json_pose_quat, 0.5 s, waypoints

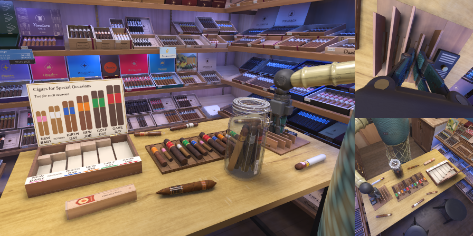R 862 55 793, 0 -1 -100, 72 -69 1, 11. Base. Camera -101 257 1189, 90 23 -36, 26 -97 1
{"arm": {"position": [0.862, 0.055, 0.793], "rotation": [0.003, 0.919, 0.394, 0.000], "gripper": 0.011}, "base": [0.000, 0.000, 0.000]}

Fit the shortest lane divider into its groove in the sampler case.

{"arm": {"position": [0.862, 0.055, 0.807], "gripper": 0.000}}
